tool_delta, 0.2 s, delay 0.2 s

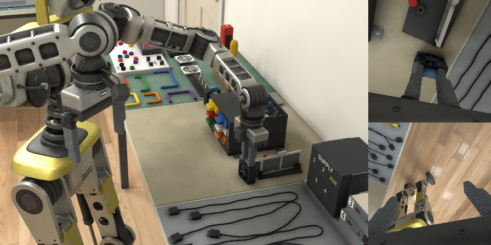R -156 518 818, 0 100 0, -57 0 -82, 110. L 196 858 1260, 0 100 0, 43 0 -91, 22. Base. Camera 931, 0 50 86, 100 -1 0

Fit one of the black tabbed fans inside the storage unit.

R500500500 L500500483500500499489 B500500500
